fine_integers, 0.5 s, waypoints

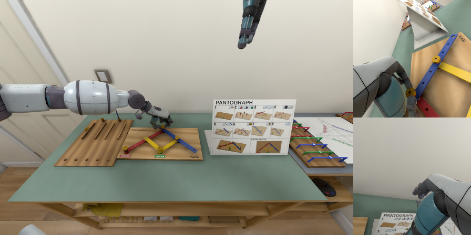R 688 -13 529, 0 0 -100, 99 -11 0, 119, tips 21 -14 152, 30 130 154, 6 130 155. L 683 300 50, 4 -1 -100, -64 77 -3, 8, tips 25 -37 133, 27 -77 135, 9 -56 78. Base. Camera 209 30 571, 73 27 -63, 35 -94 0
68834,-1332,52850,23398,20939,-44,11900,2131,-1362,15190,2994,12960,15360,576,13028,15451,68286,29952,5044,-10515,29237,-298,842,2450,-3748,13268,2668,-7678,13486,865,-5582,7831,0,0,0

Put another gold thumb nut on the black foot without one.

68917,-1380,52790,23370,20964,-24,11900,2124,-1353,15192,2996,12954,15362,572,13022,15453,68244,29916,4359,-10493,29200,-333,0,2523,-4359,13052,2748,-7130,13252,865,-5545,7899,-7,6,3
